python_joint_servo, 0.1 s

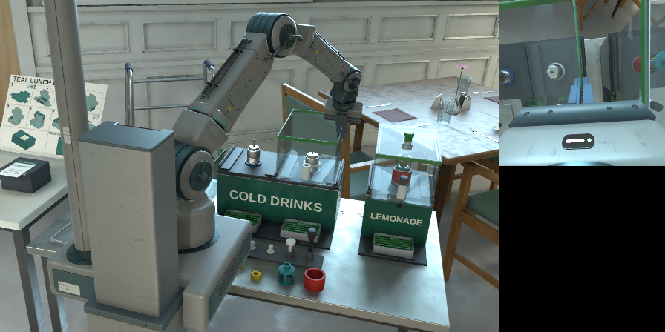R joints 21 46 -7 76 24 40 -43, 703 -254 1026, 38 2 -93, 4 -100 0, 3. Torso joints 598. Base. Camera -857 -427 1620, 87 26 -42, 30 -95 3
arm.servo_j([0.359, 0.799, -0.121, 1.332, 0.410, 0.704, -0.746])
arm.gripper.move(0.003)
torso.move(0.598)
base.move(0.000, 0.000, 0.000)

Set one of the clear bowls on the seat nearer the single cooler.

arm.servo_j([0.380, 0.822, -0.099, 1.339, 0.428, 0.687, -0.768])
arm.gripper.move(0.000)
